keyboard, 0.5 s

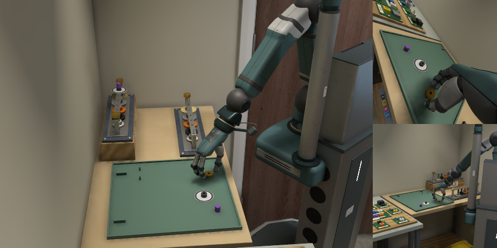R 71 811 1131, 0 100 0, -85 0 -53, 36, tips 15 21 124, 24 72 125, 6 72 125. Base. Camera 1641, 0 49 87, 100 0 0

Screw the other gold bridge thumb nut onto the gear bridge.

> d1 f6 s1 x9 thumb 0 6 0 index 0 -4 0 middle 0 -5 0
